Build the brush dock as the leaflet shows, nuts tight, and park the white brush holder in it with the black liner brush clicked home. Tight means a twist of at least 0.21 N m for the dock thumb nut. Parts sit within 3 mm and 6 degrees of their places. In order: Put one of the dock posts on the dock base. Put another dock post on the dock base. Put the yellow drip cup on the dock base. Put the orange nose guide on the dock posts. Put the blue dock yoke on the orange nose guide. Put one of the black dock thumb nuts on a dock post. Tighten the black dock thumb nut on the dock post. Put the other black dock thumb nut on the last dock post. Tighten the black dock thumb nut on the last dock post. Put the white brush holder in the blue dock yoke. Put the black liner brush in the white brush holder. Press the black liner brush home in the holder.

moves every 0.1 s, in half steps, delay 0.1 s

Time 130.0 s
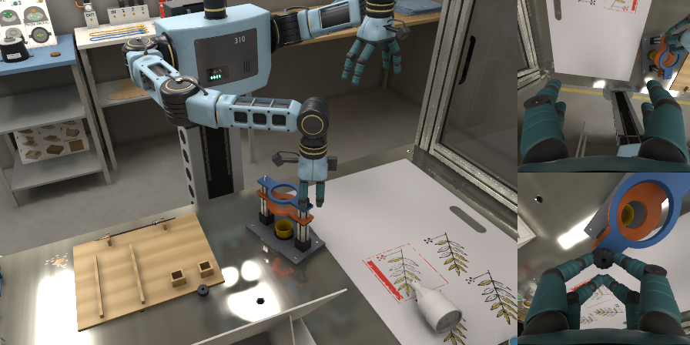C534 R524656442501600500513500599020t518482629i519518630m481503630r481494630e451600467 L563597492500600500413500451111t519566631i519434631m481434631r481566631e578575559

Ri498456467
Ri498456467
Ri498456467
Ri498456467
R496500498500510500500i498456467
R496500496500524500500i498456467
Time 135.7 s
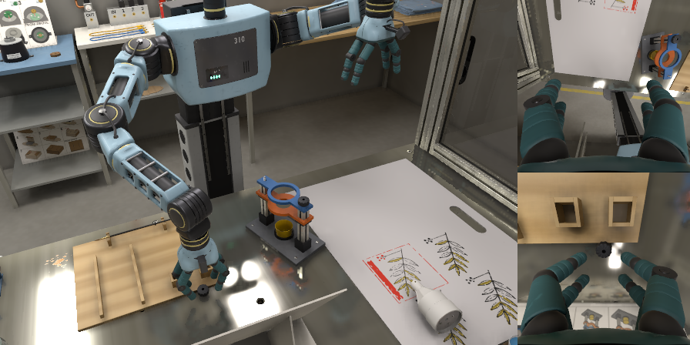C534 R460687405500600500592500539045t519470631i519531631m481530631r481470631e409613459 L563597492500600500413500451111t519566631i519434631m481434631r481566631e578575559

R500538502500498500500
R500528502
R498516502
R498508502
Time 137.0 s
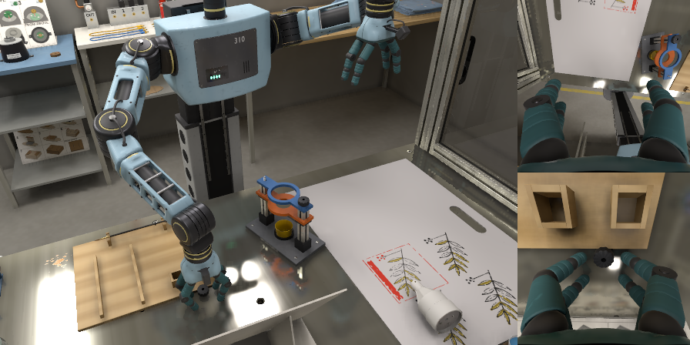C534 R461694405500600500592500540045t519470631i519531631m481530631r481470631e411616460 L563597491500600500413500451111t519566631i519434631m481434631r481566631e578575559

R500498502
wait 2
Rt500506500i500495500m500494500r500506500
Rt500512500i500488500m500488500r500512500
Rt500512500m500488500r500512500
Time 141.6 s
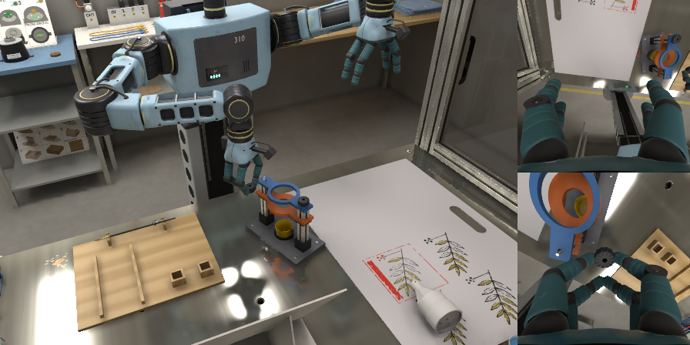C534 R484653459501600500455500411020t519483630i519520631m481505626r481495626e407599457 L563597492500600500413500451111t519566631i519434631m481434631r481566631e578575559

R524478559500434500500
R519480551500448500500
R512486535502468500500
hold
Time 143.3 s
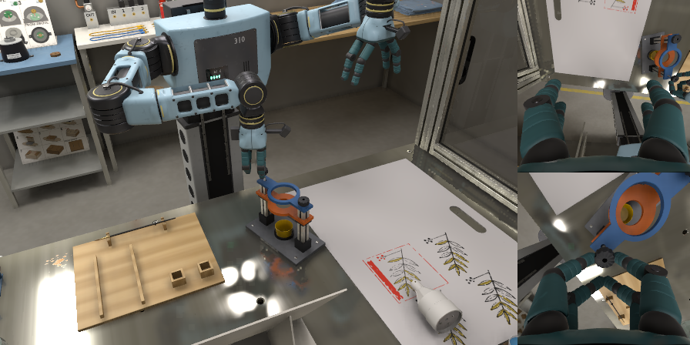C534 R491652469501600501495501400020t519483630i519520631m481505626r481495626e415598457 L563597492500600500413500451111t519566631i519434631m481434631r481566631e578575559

R500510502
R498508502t500518493i500467481
R498508502
R498508500
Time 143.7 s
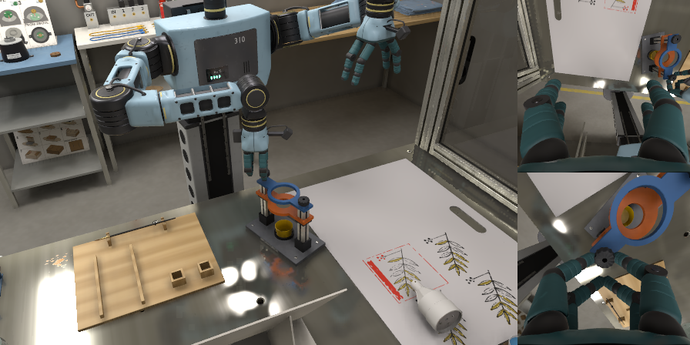C534 R492653469502600501495501400020t519482630i519519630m481505626r481495626e415599457 L563597492500600500413500451111t519566631i519434631m481434631r481566631e578575559

hold
Rt500520491m500482489
Rt500522491r500518489
hold
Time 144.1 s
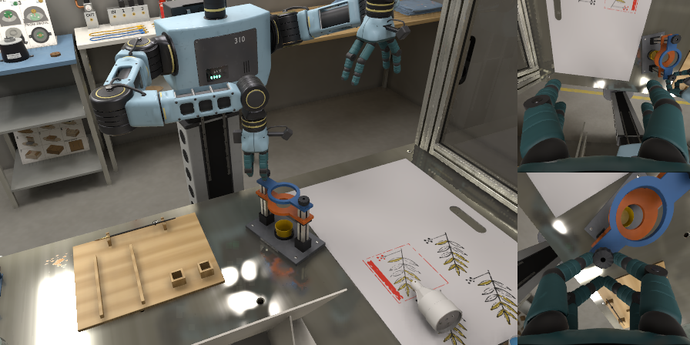C534 R492653469502600500495501400020t519481630i519518629m481505626r481495626e415599457 L563597492500600500413500451111t519566631i519434631m481434631r481566631e578575559

Rt500523489i500467481m500480487r500520487
R496508502
R496510502
R496512500
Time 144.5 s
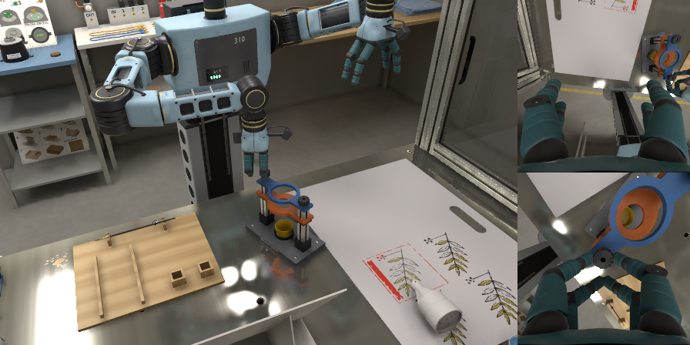C534 R492653469502600500495501400020t519482630i519518630m481505626r481495626e415599457 L563597492500600500413500451111t519566631i519434631m481434631r481566631e578575559

R496512500t500525489i500464478m500477484r500523485
R498512504500526502500t500526488i500462476m500476483r500524483
R501504512500572500500i500462475m500475482
R505500518500616500500i500462476
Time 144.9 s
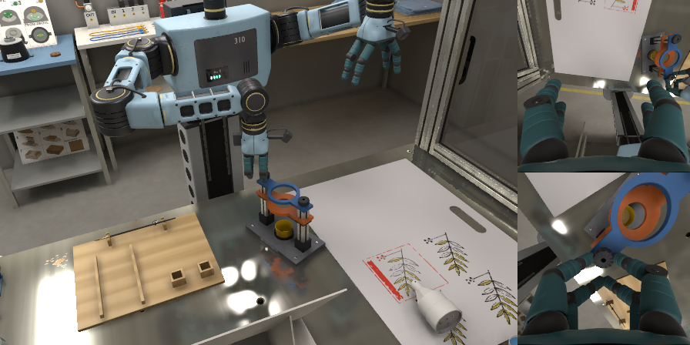C534 R492655469502600501489501401020t519482630i519518630m481505626r481495626e415600457 L563597491500600500413500451111t519566631i519434631m481434631r481566631e578575559

R509500521500642500500m500476483
R513500519500654500500
R517500515500656500500
R519500511500658500500t500525488i500463477r500523484
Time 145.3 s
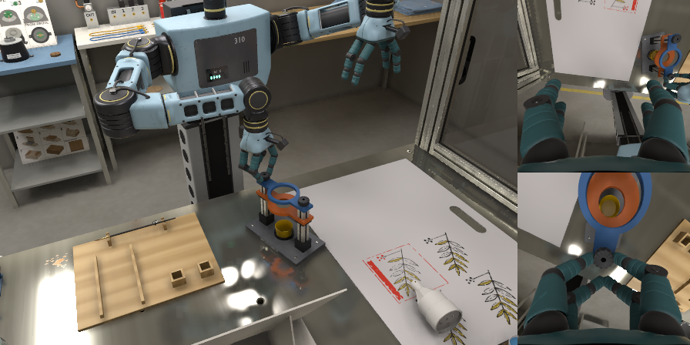C534 R493655472501600499423501436020t519482630i519518630m481505626r481495626e418601457 L563597492500600500413500451111t519566631i519434631m481434631r481566631e578575559

R520500507502658500500
R520500503502658500500e524502502
R520500497500658500500
R520500493500656500500
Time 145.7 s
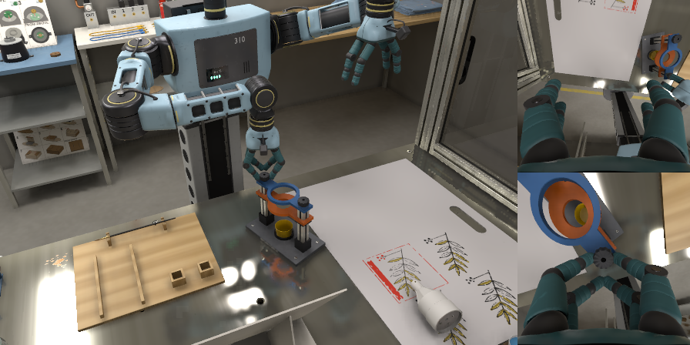C534 R496655473501600500400501506020t519482630i519518630m481505626r481495626e421602457 L563597492500600500413500451111t519566631i519434631m481434631r481566631e578575559

R517500487500656500500
R513500485500658500500
R509500481500658500500
R503500480500658500500
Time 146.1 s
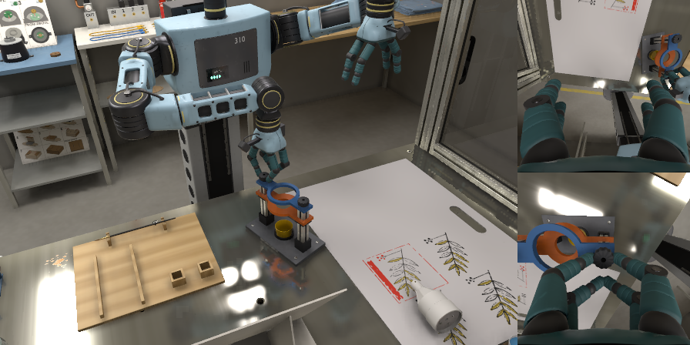C534 R500655471500600500449500586020t518482630i519518630m481505626r481495626e425603458 L563597492500600500413500451111t519566631i519434631m481434631r481566631e578575559

R499500478500658498500
R493502478500658498500
R489500479500658498500
R485500483502656500500
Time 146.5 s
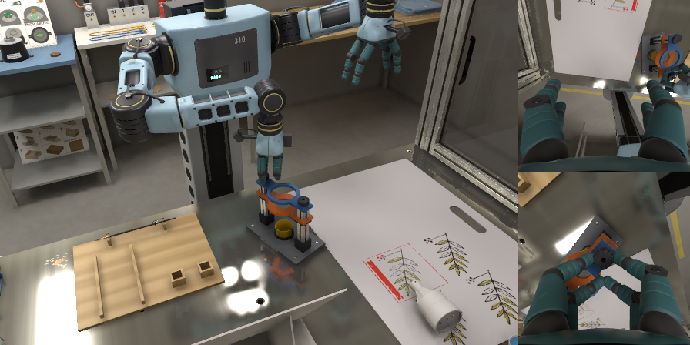C534 R500655467500600500533500594020t518482630i519518630m481505626r481495626e424604458 L563597492500600500413500451111t519566631i519434631m481434631r481566631e578575559

R481502485502656500500
R481502491502632500500
R486500495500586500500
hold
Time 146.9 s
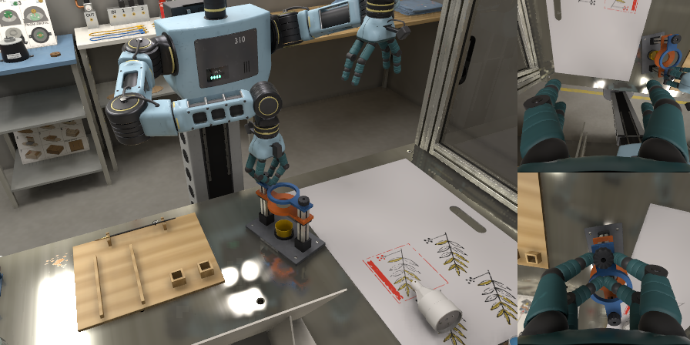C534 R498655465501600501591499541020t518482630i519518630m481505626r481495626e421606458 L563597492500600500413500451111t519566631i519434631m481434631r481566631e578575559

hold
hold
hold
Rt500520492i500471485m500482489r500518489
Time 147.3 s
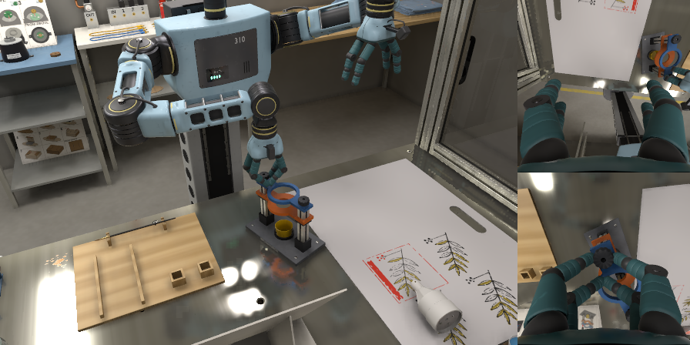C534 R497655465501600501595499531020t518482630i519518630m481505626r481495626e421606458 L563597492500600500413500451111t519566631i519434631m481434631r481566631e578575559

Rt500507498i500489496m500493497r500506497
Rt500499500i500501500m500501500r500499500
Rt500497500i500503500m500503500r500497500
Rt500495500i500504500m500505500r500496500
Rt500490501i500509501m500515503r500485503
Rt500492501i500509501m500517504r500483504
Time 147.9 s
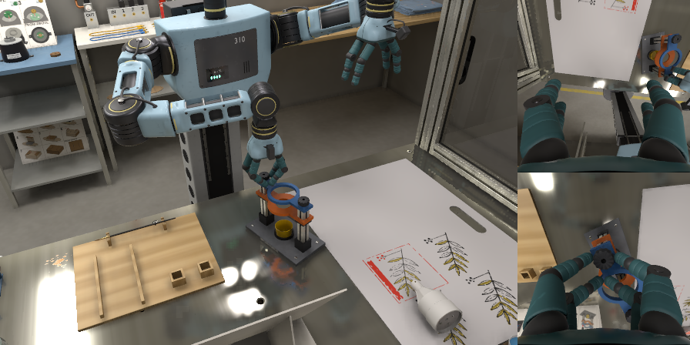C534 R497656465501600501595499531029t518477630i519522630m481509627r481491626e421606458 L563597492500600500413500451111t519566631i519434631m481434631r481566631e578575559

Rt500496501i500505501m500515504r500485504
Rm500510502r500490502
Rt500501500
R500498502500494500500
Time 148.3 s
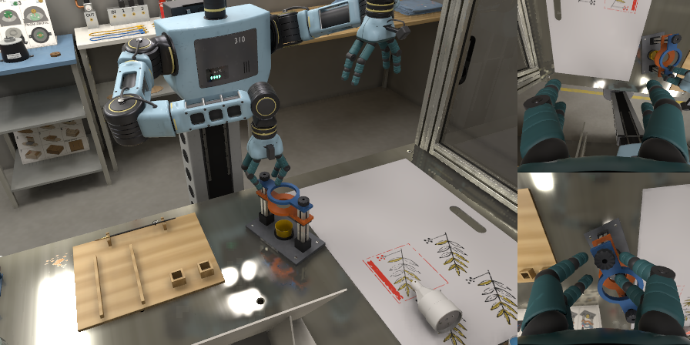C534 R497656465501600501595499531041t518472631i519529631m481525631r481475631e421606458 L563597492500600500413500451111t519566631i519434631m481434631r481566631e578575559

R504496506500454500500m500502500
R511492509500410500500r500499500
R515492513498372500500
R515492517498356498500
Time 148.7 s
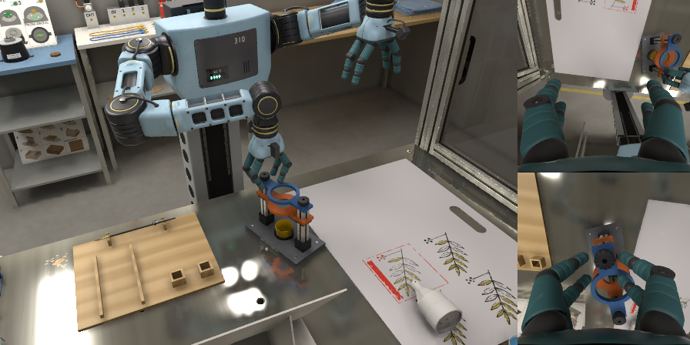C534 R499655465500600501577499564040t518472631i519528631m481527631r481473631e423605458 L563597492500600500413500451111t519566631i519434631m481434631r481566631e578575559

R513494521498350498500
R508496524498350498500
R502498524498348500500
R498498524498348500500
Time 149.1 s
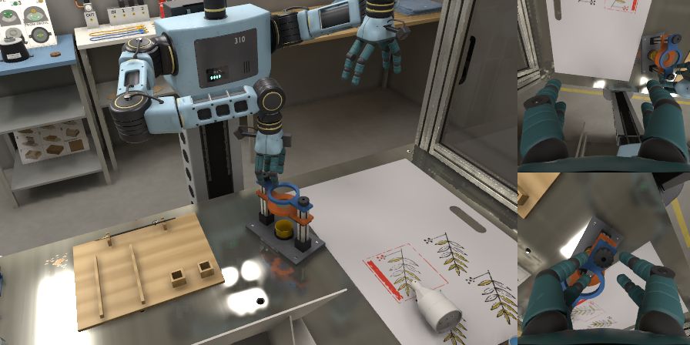C534 R501654469501600500505500600040t518472631i519528631m481528631r481473631e425604458 L563597492500600500413500451111t519566631i519434631m481434631r481566631e578575559

R492500525498348500500
R488498523500348500500
R483500519500350500500
R479498515498350500500
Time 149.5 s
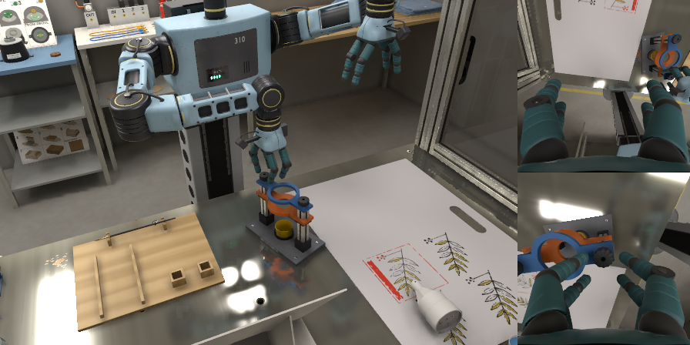C534 R500654472501600500437501577040t518472631i519528631m481528631r481472631e424603458 L563597492500600500413500451111t519566631i519434631m481434631r481566631e578575559

R477500512498350500500
R474500508498348500500
R474500502500348500500
R474500498500348500500
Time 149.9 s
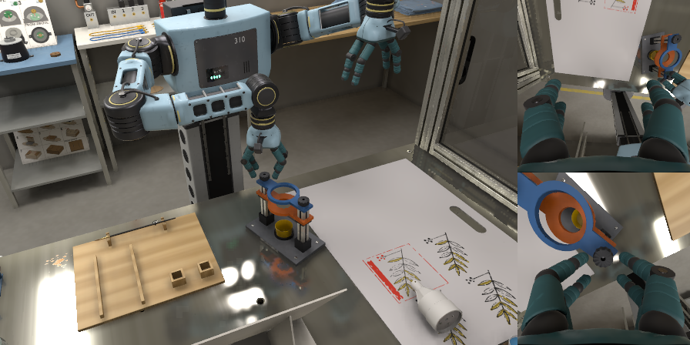C534 R496654473501600499400501505040t518472631i519528631m481528631r481472631e422603457 L563597492500600500413500451111t519566631i519434631m481434631r481566631e578575559

R475500492500348500500e476490498
R477500489500348498500e474488498
R481498485498348498500
R485498481498350500500
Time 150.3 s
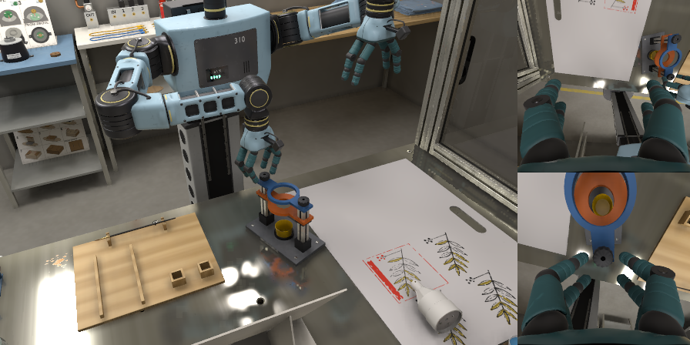C534 R493654472502600500430502429040t518472631i519528631m481528631r481472631e417601457 L563597492500600500413500451111t519566631i519434631m481434631r481566631e578575559

R491498479498350500500
R497500478498350500500
R501500478500348500500
R505500478500348500500
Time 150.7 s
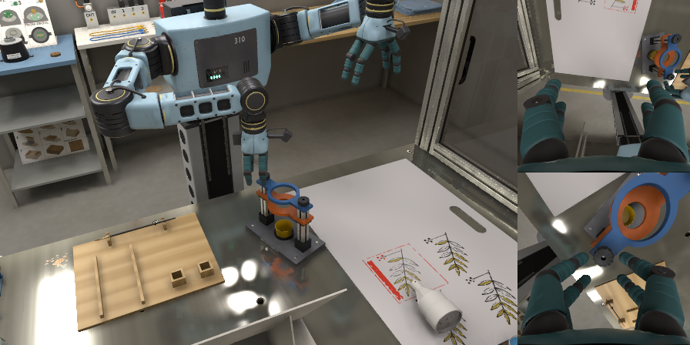C534 R492654468502600501516500401040t518472631i519528631m481528631r481472631e415600457 L563597492500600500413500451111t519566631i519434631m481434631r481566631e578575559

R509498481498348500500
R513498483498348498500
R517502487498348498500
R519504491498356498500
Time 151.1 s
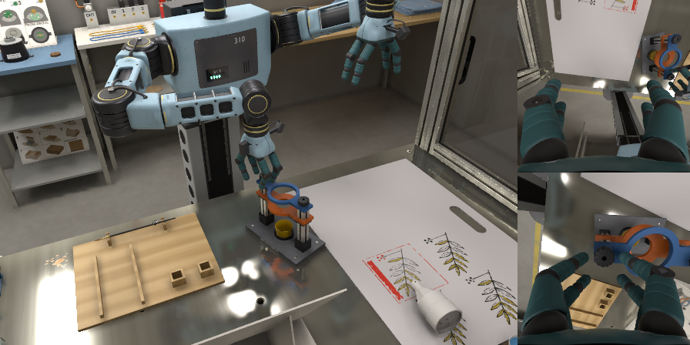C534 R493654465501600501578500437040t518472631i519528631m481528631r481472631e416600457 L563597492500600500413500451111t519566631i519434631m481434631r481566631e578575559

R514504495498394500500
hold
R502500500500476500500
hold
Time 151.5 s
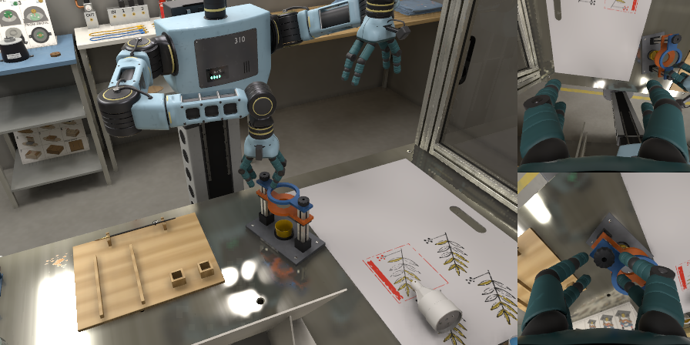C534 R495655464501600501599499488040t518472631i519528631m481528631r481472631e419600457 L563597492500600500413500451111t519566631i519434631m481434631r481566631e578575559

hold
R498500502
Rt500512500i500488500m500488500r500511500
hold
Rt500505500i500494500m500495500r500505500
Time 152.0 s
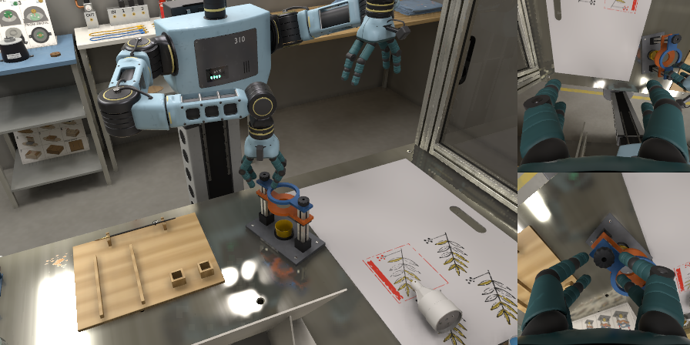C534 R496655464501600501599499489036t518474631i519527631m481526631r481474631e419600457 L563597492500600500413500451111t519566631i519434631m481434631r481566631e578575559

Rt500508497i500486496m500487496r500513496
Rt500519491i500470486m500473486r500527487
Rt500529484i500458473m500461474r500539475
R494498502500526500500m500470479r500530480
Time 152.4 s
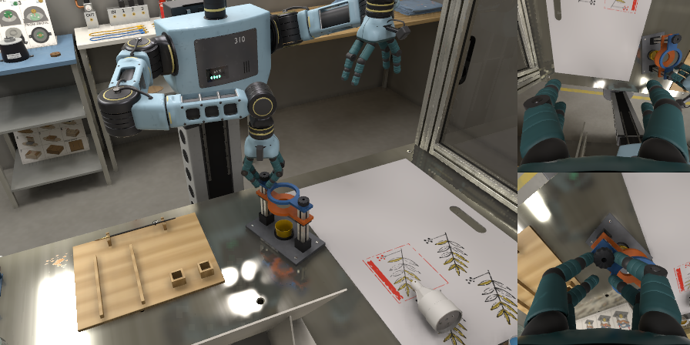C534 R496655464501600501599499489022t518482631i519519631m481510628r481490628e419600457 L563597492500600500413500451111t519566631i519434631m481434631r481566631e578575559

R486498505500574500500t500527487i500460475m500476484r500524484
R481498509500618500500t500525488i500461477m500478486r500523486
R477498516502646500500r500522486e482496499
R479500519502656500500t501524489i500462478m500479487e482496499
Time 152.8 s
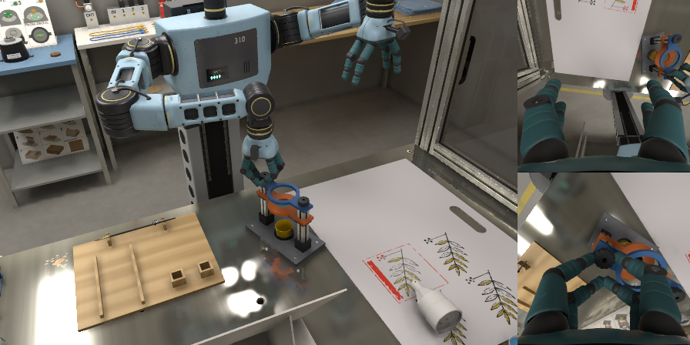C534 R494655465501600501592499460020t518483630i519519631m481505626r481495626e417601457 L563597492500600500413500451111t519566631i519434631m481434631r481566631e578575559

R484498523502660500500t501523489i500463479r500520487e490502501
R490498525502660500500t500523490i500464480m500480488r500519488e494508500
R496498526502660500500t500522490i500465480m500481488e498510500
R500500526502660500500t500522491i500465481m500482489r500518489e504506500
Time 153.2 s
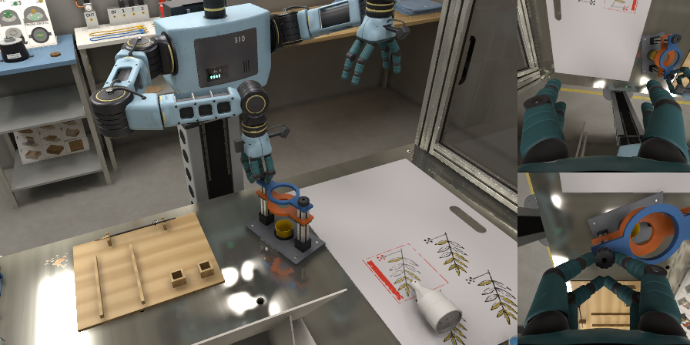C534 R492655468502600500529500404020t519483630i519519631m481505626r481495626e415601457 L563597492500600500413500451111t519566631i519434631m481434631r481566631e578575559

R506498526502660500500t500521491i500466482
R512498523502662500500
R515498521502662500500i500467482m500483490r500517490
R519500517502662498500t500520492i500467483r500516491
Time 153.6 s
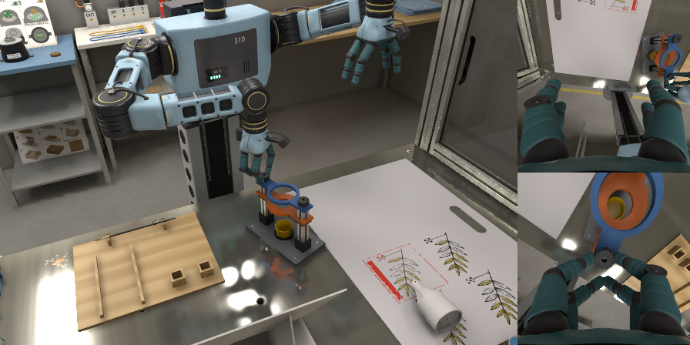C534 R493655472502600500436501423020t518483630i519519631m481505626r481495626e417602457 L563597492500600500413500451111t519566631i519434631m481434631r481566631e578575559

R521500513502660498500i500468483m500484491
R522498507502660498500
R522498501502660500500
R522498495502660500500t500519492i500469484m500485491r500515491
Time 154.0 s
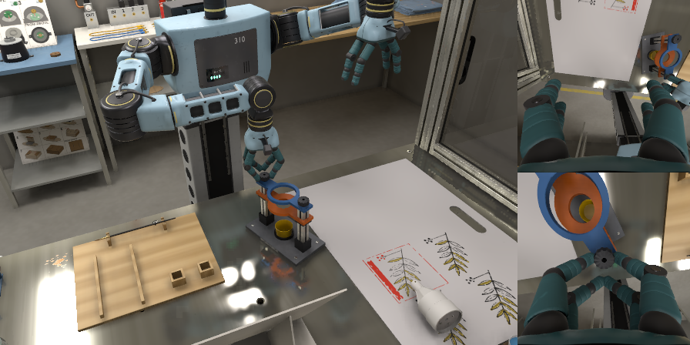C534 R496655473502600499400502502021t518482630i519519631m481505626r481495626e421603457 L563597492500600500413500451111t519566631i519434631m481434631r481566631e578575559

R519500491502660500500i500470485m500486492r500514492
R517500485500660500500
R513500481500662500500
R509498479500662500500e508502501
